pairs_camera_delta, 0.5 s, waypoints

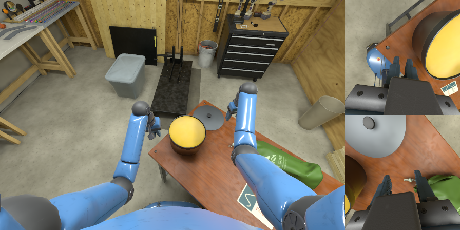R 353 15 870, 0 59 81, 99 -12 9, 52. L -85 102 803, 21 57 80, 98 -17 -14, 15. Base. Head 0 54. Camera 875, 0 -59 -81

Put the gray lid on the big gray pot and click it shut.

R: position x=+1 y=+0 z=+1 | L: position x=+0 y=-1 z=+0 rotation rx=+0.3 ry=-0.1 rz=-0.2 | base forward=+58 left=+7 turn_left=+7.1
